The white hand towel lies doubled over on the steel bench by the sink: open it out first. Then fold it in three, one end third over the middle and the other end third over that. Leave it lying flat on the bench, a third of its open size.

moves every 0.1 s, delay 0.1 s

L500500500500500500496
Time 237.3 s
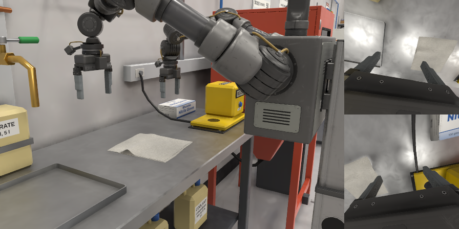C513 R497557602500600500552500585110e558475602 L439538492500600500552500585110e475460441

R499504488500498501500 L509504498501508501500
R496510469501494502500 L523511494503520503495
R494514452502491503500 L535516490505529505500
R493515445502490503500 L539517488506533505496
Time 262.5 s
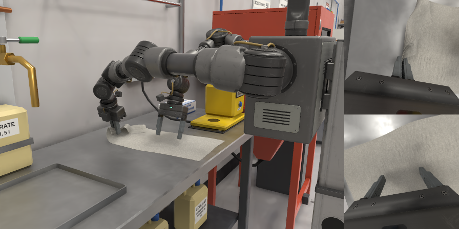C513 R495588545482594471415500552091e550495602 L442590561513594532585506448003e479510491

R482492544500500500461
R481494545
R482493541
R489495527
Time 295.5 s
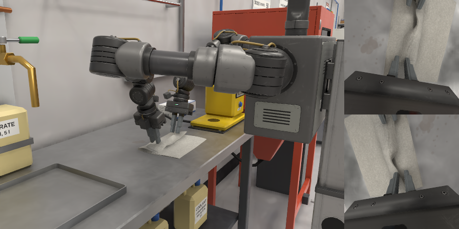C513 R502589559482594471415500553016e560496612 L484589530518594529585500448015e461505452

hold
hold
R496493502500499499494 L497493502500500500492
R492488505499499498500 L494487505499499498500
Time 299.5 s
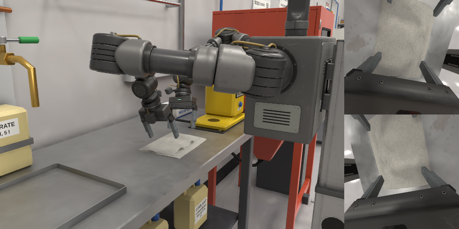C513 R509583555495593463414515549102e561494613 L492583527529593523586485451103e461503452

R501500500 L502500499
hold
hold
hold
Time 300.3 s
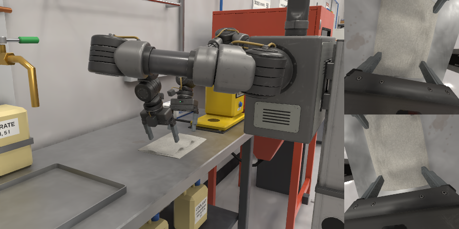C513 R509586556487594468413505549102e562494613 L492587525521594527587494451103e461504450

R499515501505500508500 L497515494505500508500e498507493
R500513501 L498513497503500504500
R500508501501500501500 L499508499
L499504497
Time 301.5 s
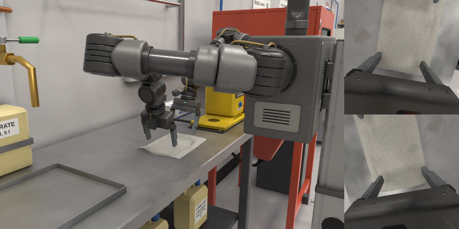C513 R509584556478594473413494549102e563494615 L490585520512594533587506451103e459503443

R500499500 L500499500
hold
hold
hold
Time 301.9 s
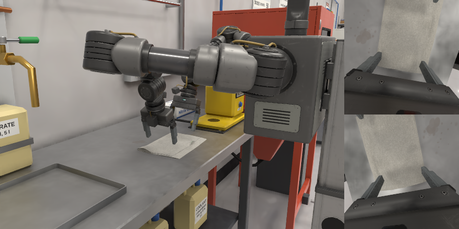C513 R509583556478594473413494549102e564492614 L490584520512594533587506451103e460502443

R508483501499501500500 L501482493499500500500
R515466502499501499500 L500465485499501499500e503472484
R520453504499501498500e525465505 L500453481499501498500
R522453503499501498500e525465503 L501454479499502498500
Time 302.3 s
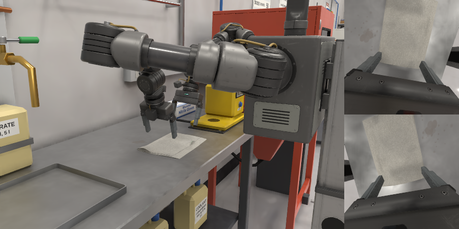C513 R512575557479594472414495550102e567488616 L490575517513594532586505450103e460497440

R521453503499501498500 L501454479499502498500
R520455503499501498500 L499455480498501498500
R519455504499501497500 L499455481498501498500
R518457504499501498500 L500457483498501498500
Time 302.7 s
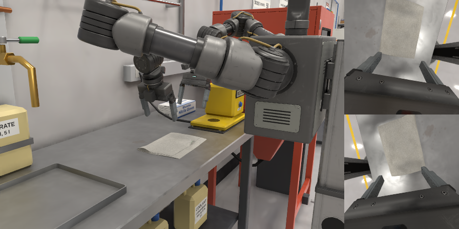C513 R520557558481594472414498551102e577476618 L491558509516594530586502449103e462485430

R513471502499501499500 L501471488
hold
hold
hold
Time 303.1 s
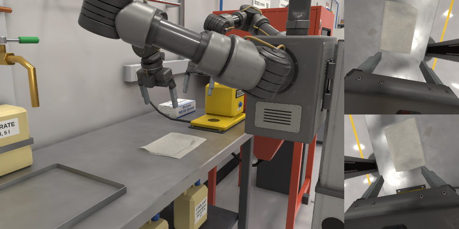C513 R525548559481594471415499553102e585469618 L491548505517594529585500448103e465479424

hold
hold
hold
hold
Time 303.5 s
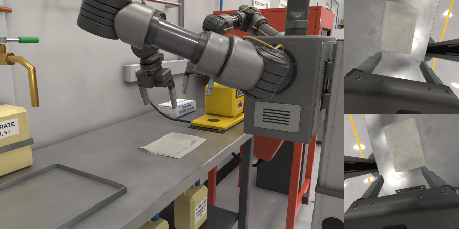C513 R524548559482594471415500553102e585470618 L491548505518594529585500448103e465479424

L500500500
hold
hold
hold
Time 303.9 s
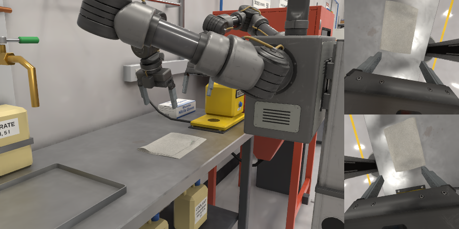C513 R524548559482594471415500553102e585470618 L491548505518594529585500448103e465479424

hold
hold
hold
hold
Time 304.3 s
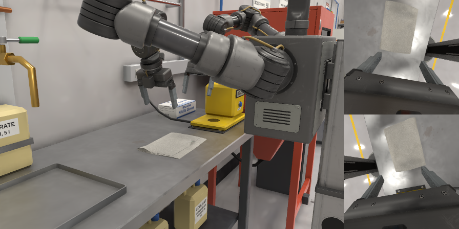C513 R524548559482594471415500553102e585470618 L491548505518594529585500448103e465479424

hold
hold
hold
hold
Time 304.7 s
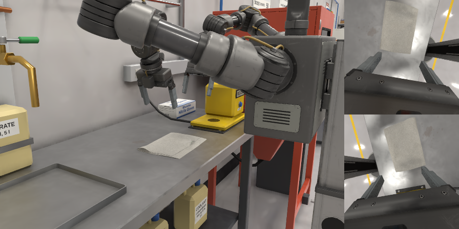C513 R524548559482594471415500553102e585470618 L491548505518594529585500448103e465479424

done
